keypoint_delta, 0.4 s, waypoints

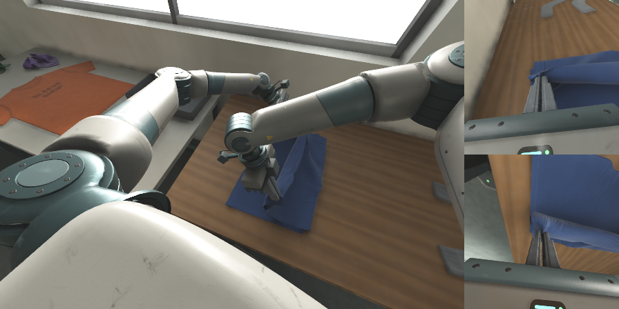R 132 505 211, 43 88 -17, 37 0 93, 5. L 303 547 561, 75 58 -30, -37 0 -93, 3. Base. Head 32 54. Camera 1434, 0 81 59, 100 0 0

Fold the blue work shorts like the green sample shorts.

R471529510500502505496502495 L480519510498502496502502504 B500500500
